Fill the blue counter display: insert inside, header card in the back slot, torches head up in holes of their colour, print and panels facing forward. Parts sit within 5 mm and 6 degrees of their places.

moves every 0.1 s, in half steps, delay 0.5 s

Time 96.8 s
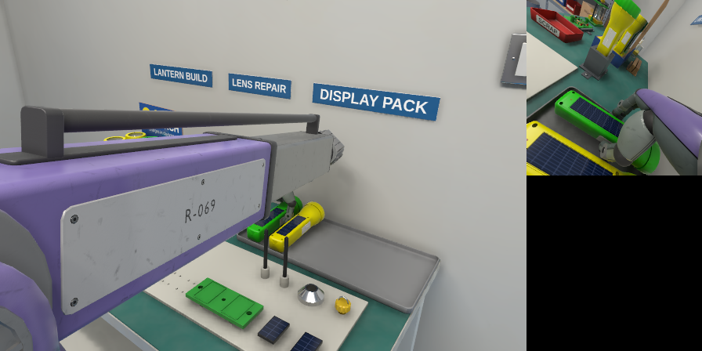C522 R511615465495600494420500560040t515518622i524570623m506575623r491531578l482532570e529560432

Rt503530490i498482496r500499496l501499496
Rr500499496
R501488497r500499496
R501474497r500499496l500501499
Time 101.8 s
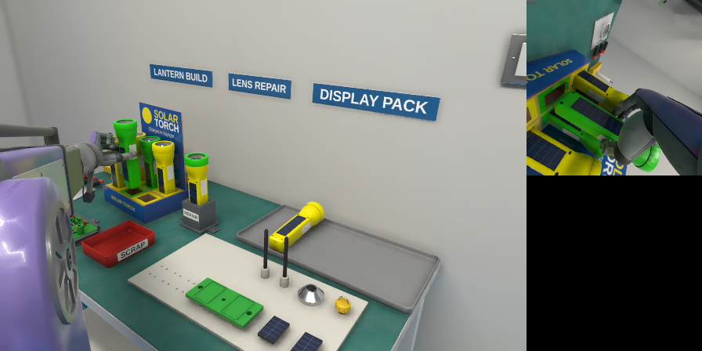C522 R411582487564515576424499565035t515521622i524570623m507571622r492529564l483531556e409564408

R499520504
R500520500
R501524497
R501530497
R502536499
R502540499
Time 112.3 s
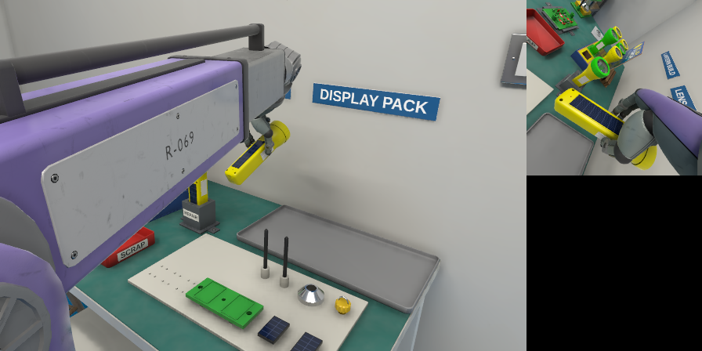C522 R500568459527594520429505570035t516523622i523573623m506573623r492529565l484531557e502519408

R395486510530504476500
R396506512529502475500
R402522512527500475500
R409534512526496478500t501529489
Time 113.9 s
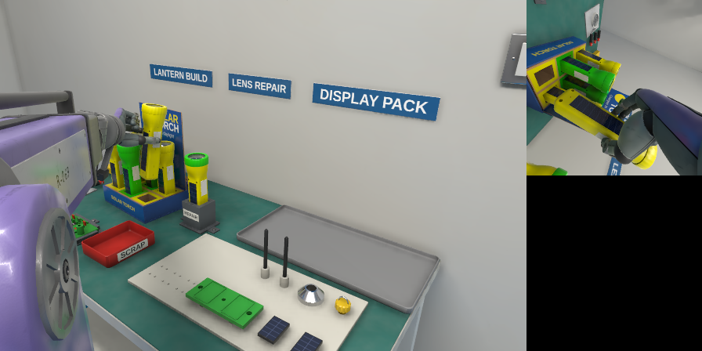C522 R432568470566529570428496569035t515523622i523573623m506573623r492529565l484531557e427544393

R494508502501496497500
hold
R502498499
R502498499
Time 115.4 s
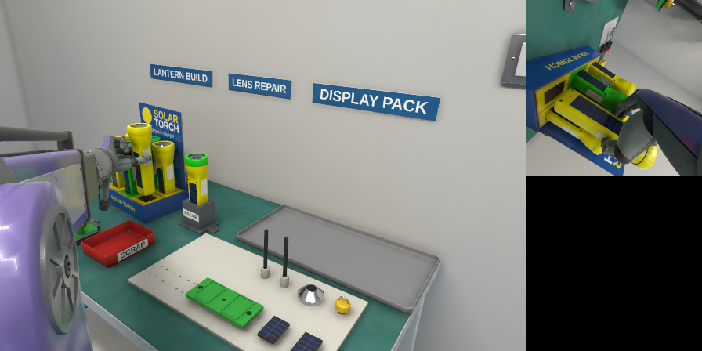C522 R424580476562514577422500563035t515523622i523573623m506573623r492529565l484531557e422562397

R500516500
R501518497
R501524497
R502532499
R502536499
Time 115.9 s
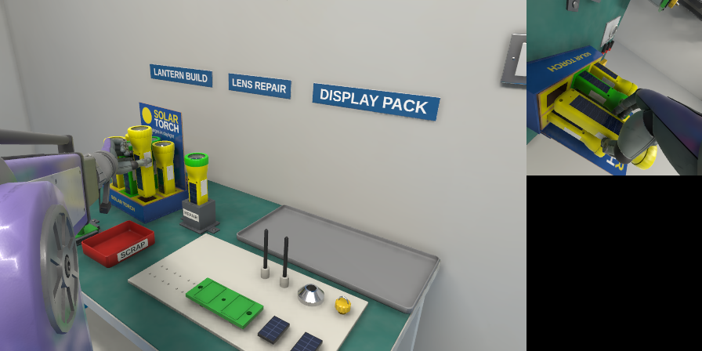C522 R423583476563513576423500564035t515523622i523573623m506573623r492529565l484531557e421565398

R501536497
R501530497
R499522498
hold
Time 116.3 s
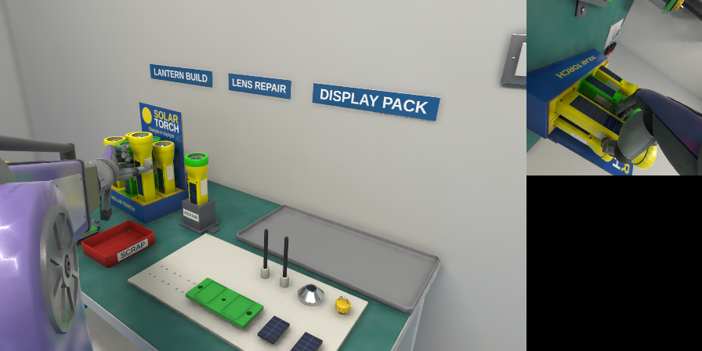C522 R423587477563514576423499564035t515523622i523573623m506573623r492529565l484531557e421569398

hold
hold
R502500499t502515496i499492499m500492498r500500499l500499500
Rt500499500i500499500m501500500r500499500l500499500
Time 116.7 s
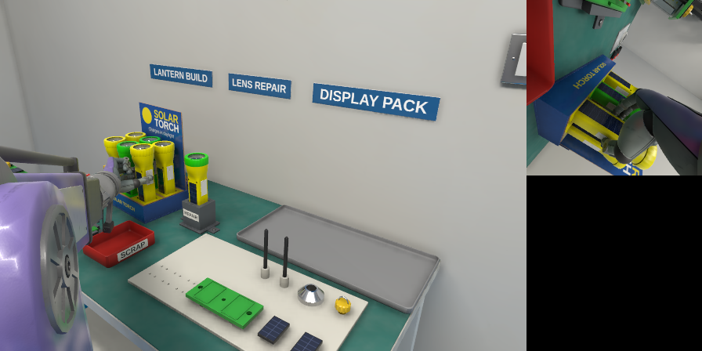C522 R423595477563514576423499564035t515523622i523573623m506573623r492529565l484531557e421575398

Ri500501500m500501500r499500500l500500501
Rr500501500l500501500
Rt501500500i500501500m500501500r500501500
R501498497i500501500m500501500
Rt501496500i500505500m500505500l501500501
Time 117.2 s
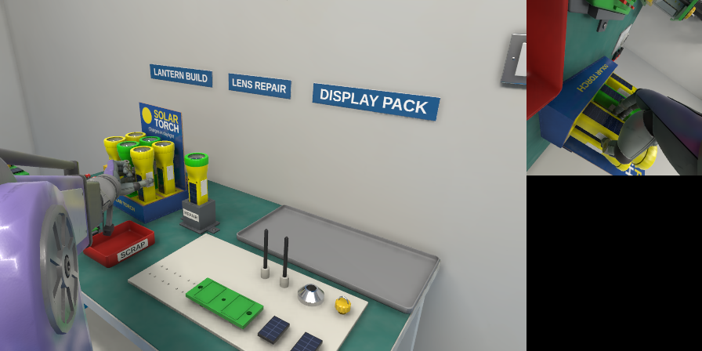C522 R423596477563514576423499564036t515522622i523573623m506573623r492528565l483531556e421576399

Rt500495500m500504500r500500505l500500507
R498496494t500497500r500499506l500500505
R490494484i501500500r499502508l499500507
R476490470i500499500m500499500r499502506l500499506
R461486452i500499500r499502505l500501508
R452476439r500501503l500501502
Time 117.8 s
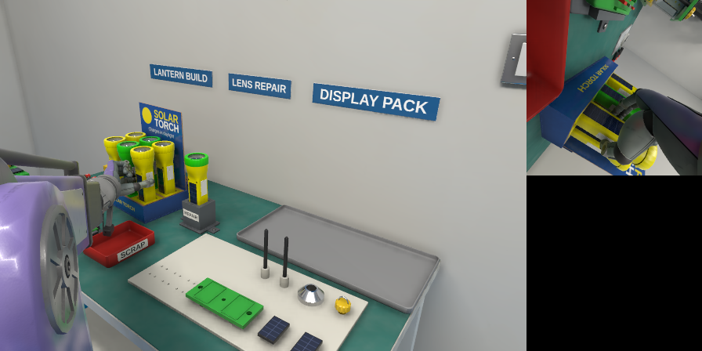C522 R423597477563514576423499564044t515519622i523577623m507578623r492529566l483531557e421577398

R446460432l500501503
R449450435t500497500i500503500m500504500
R459450447t500493500i500507500m500507500l500501503
R469458460t500493500i500507500m500507500
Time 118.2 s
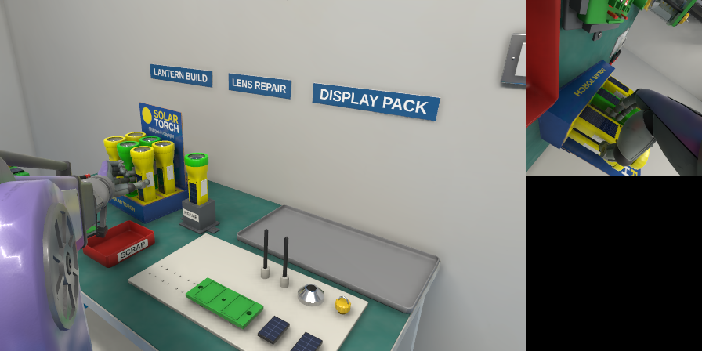C522 R420595473563514576423499564047t515516622i524579623m507579623r491530575l483531566e419576396

R480470475
R491480486
hold
R499498498
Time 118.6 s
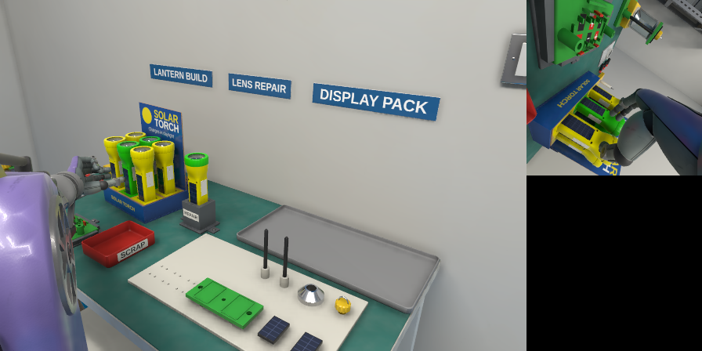C522 R410589461563514576423499564048t515516622i524579623m507579623r491531578l482532569e411569384

hold
hold
hold
hold
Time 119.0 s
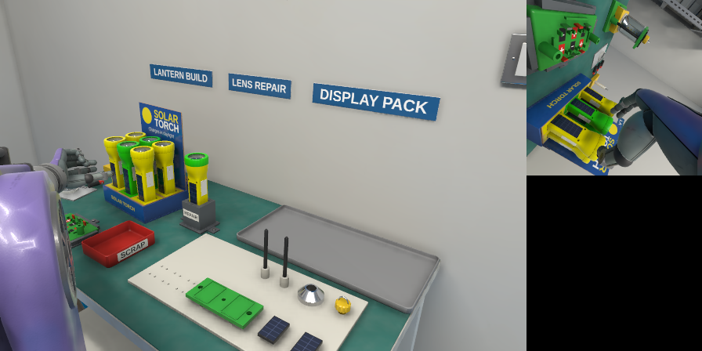C522 R405582455563514576423499564061t515509622i524586623m507586623r491531578l482532570e407564378

hold
hold
hold
hold
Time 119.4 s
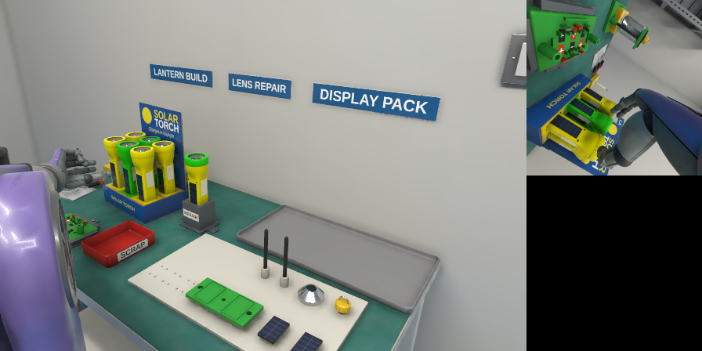C522 R405582455563514576423499564062t515509622i524586623m507586623r491531578l482532570e407564378

hold
hold
hold
hold
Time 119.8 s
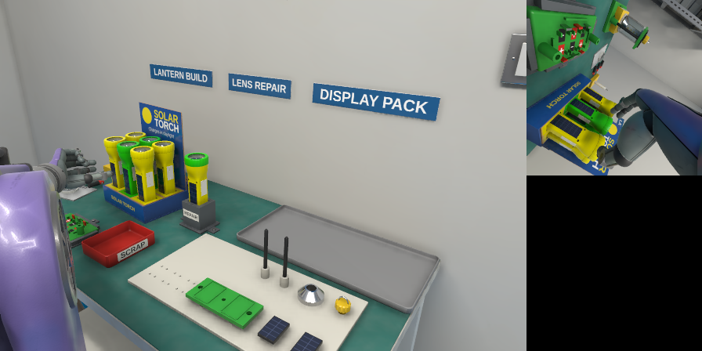C522 R405582455563514576423499564062t515509622i524586623m507586623r491531578l482532570e407564378

hold
hold
hold
hold
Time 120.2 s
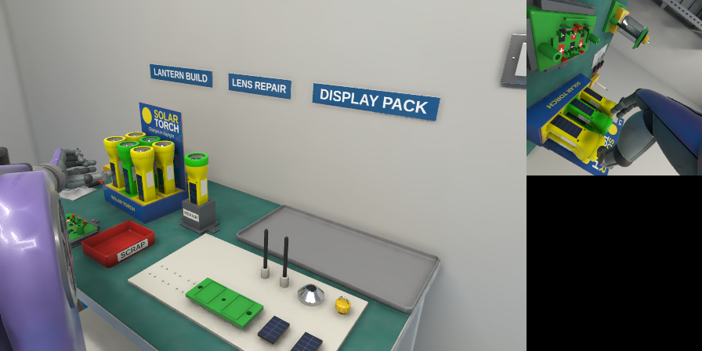C522 R405582455563514576423499564062t515509622i524586623m507586623r491531578l482532570e407564378

done
